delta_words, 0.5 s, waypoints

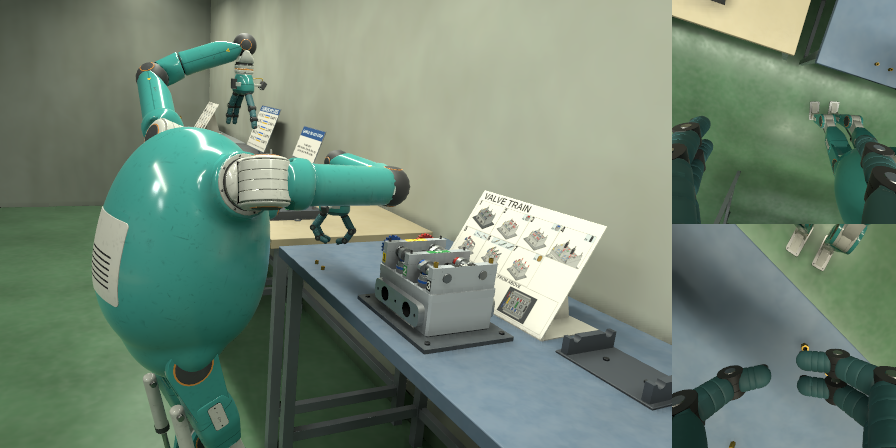R 22 451 1575, 1 100 -1, -94 1 34, 20, tips 0 -19 129, 12 18 130, -12 18 130. L -288 145 1840, 0 100 0, 61 0 -79, 126, tips 0 75 145, 12 -74 147, -12 -74 147. Base. Camera 1400, 2 24 97, 100 -7 0

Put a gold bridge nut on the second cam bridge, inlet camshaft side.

R left 15 down 54 away 29 ccw 24 close 1t500500500i500500500m500500500 L right 0 tipaway 0 B500500500
